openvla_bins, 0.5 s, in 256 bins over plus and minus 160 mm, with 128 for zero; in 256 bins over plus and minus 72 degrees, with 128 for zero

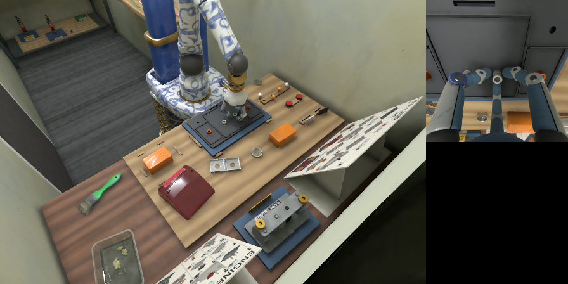R 93 -115 1055, 3 60 80, 99 -14 7, 24, tips 0 -20 146, 18 10 146, -17 10 146. Base. Camera 1574, -2 -62 -79

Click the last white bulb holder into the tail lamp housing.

128 118 115 128 129 128 46 128 127 128 128 128 128 127 128 129 128 128 128
